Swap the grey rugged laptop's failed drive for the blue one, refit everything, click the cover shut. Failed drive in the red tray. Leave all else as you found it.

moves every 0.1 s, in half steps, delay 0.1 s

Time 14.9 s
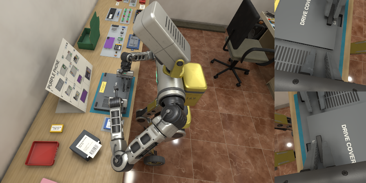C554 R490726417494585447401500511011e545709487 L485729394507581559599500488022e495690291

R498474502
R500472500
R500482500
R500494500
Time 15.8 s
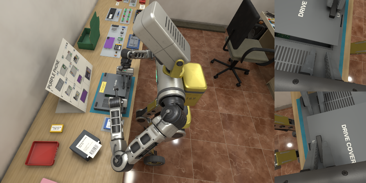C554 R489721420492585448401500515011e544708488 L485729394507581559599500488022e495690291

R504500589500536500500e589472521
R505500595500536500500e589480506
R505500595500538500500
R505502595500538498500
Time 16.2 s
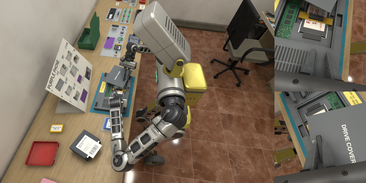C554 R491721439479584451408500539011e563703492 L485729394507581559599500488022e495690291

R503502597502538498500
R503502597502538498500
R505508595500536500500
R505532582500532500500
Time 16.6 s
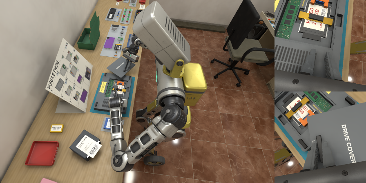C554 R492721460467585458423501563011e576701489 L485729394507581559599500488022e495690291

R504558566500526500500
R502562542500518500500
R502552520502510500500
R501536508
